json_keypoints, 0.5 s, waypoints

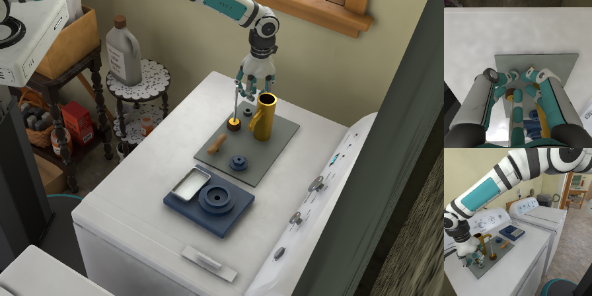R 731 226 84, -1 -9 -100, 24 -97 9, 24, tips 0 -22 147, 22 -7 147, 13 18 146, -9 13 146, -30 -10 148. Base. Camera 791 -1041 1190, -8 68 -73, 98 17 5
{"arm": {"points": [731.6, 237.0, 203.9, 725.4, 247.1, 82.5, 736.2, 204.1, 86.5], "thumb": [0.0, -22.2, 146.9], "index": [21.5, -7.0, 146.6], "middle": [13.2, 18.1, 146.4], "ring": [-9.4, 13.1, 146.0], "little": [-30.3, -10.2, 147.8]}, "base": [0.0, 0.0, 0.000]}

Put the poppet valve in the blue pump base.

{"arm": {"points": [735.8, 221.6, 305.6, 714.9, 255.2, 183.8, 755.4, 175.2, 187.8], "thumb": [0.0, -44.3, 146.9], "index": [41.7, -13.8, 146.6], "middle": [25.9, 36.0, 146.3], "ring": [-25.6, 35.7, 146.7], "little": [-42.1, -13.9, 146.6]}, "base": [-0.1, -0.3, 0.000]}
